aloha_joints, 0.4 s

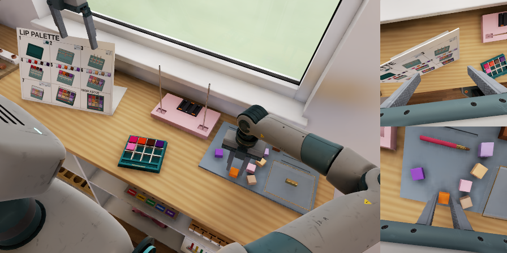R joints 94 43 -105 112 -92 78 65, 557 -213 45, 0 0 -100, 7 -100 0, 35. L joints 116 57 -97 85 -77 106 -151, 605 457 318, 0 0 -100, 0 -100 0, 128. Torso joints 650. Base. Camera 42 -243 813, 60 26 -76, 45 -89 6
[2.033, 1.002, -1.695, 1.485, -1.344, 1.855, -2.640, 1.00, 1.640, 0.749, -1.833, 1.953, -1.606, 1.354, 1.132, 0.28, 0.650, 0.000, 0.000, 0.000]

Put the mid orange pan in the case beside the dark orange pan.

[2.033, 1.002, -1.694, 1.486, -1.344, 1.855, -2.639, 1.00, 1.620, 0.747, -1.840, 1.950, -1.626, 1.340, 1.134, 0.28, 0.650, 0.000, 0.000, 0.000]
